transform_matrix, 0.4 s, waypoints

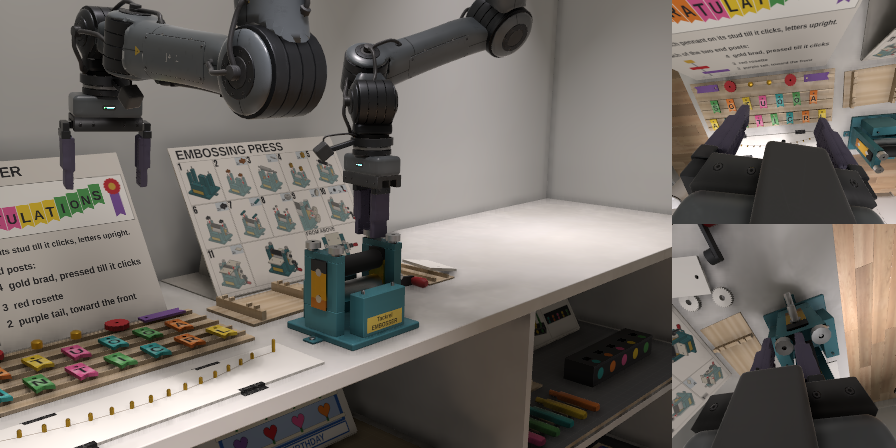R 218 -130 152, 0 0 -100, -99 17 0, 31. L 400 246 253, 10 0 -99, -29 -96 -3, 94. Base. Camera -635 790 413, 70 -69 -20, -70 -71 1
right matrix: -0.166 -0.986 -0.002 0.218 -0.986 0.166 0.001 -0.130 -0.001 0.002 -1.000 0.152; gripper: 0.031
left matrix: 0.952 -0.288 0.103 0.400 -0.290 -0.957 0.001 0.246 0.099 -0.031 -0.995 0.253; gripper: 0.094
base: 0.000 0.000 0.000

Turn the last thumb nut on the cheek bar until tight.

right matrix: -0.165 -0.986 -0.003 0.217 -0.986 0.165 0.002 -0.130 -0.002 0.003 -1.000 0.153; gripper: 0.018
